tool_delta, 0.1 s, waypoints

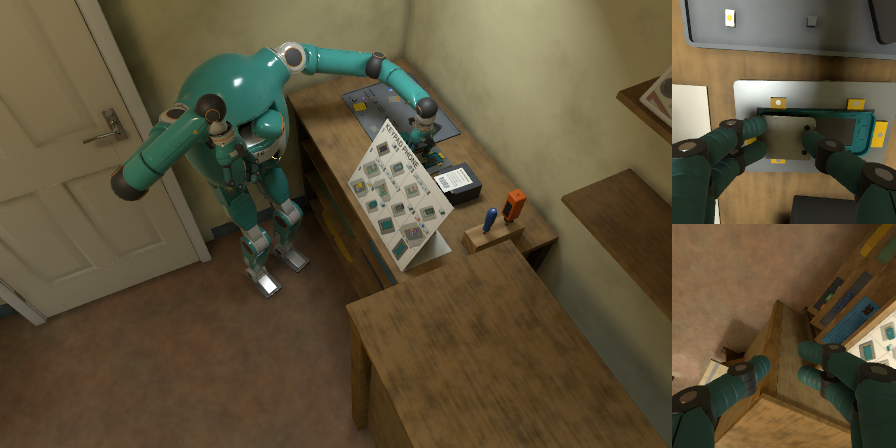R -275 1040 880, 20 97 -16, 50 4 87, 22, tips 0 -20 145, 12 19 146, -12 19 147. L 266 1399 1298, -2 100 1, 91 1 42, 28, tips 0 24 146, 12 -22 147, -12 -22 147. Base. Camera 2275, -2 82 58, 100 3 0

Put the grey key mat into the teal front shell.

R500500500501500500499t500500500i500499500m500500500 L493502515500500496486t500495499i500503500m500504499 B500500500
